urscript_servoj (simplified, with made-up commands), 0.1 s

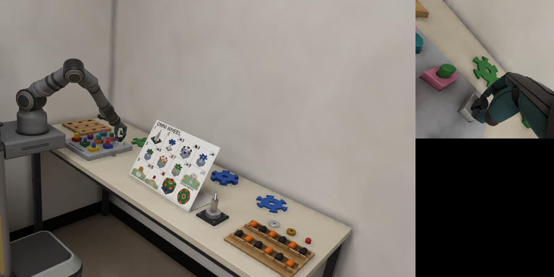R joints 63 47 47 118 59 -14 -97, 498 -107 864, 1 0 -100, 100 0 1, 12, tips 12 22 104, 13 56 105, 6 37 53. Torso joints 589. Base. Camera -680 -1651 1597, 74 58 -33, 65 -75 13
servoj([1.0935, 0.8148, 0.8271, 2.0527, 1.0229, -0.2427, -1.6939])
rq_move(217)
set_thumb([0.012, 0.022, 0.104])
set_index([0.013, 0.056, 0.105])
set_middle([0.006, 0.037, 0.053])
set_torso([0.589])
set_base([0.000, 0.000, 0.0000])

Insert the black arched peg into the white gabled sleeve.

servoj([1.0715, 0.7492, 0.8041, 2.0626, 1.0879, -0.2015, -1.7121])
rq_move(197)
set_thumb([0.012, 0.016, 0.104])
set_index([0.013, 0.062, 0.105])
set_middle([0.006, 0.037, 0.054])
set_base([0.000, 0.000, -0.0001])
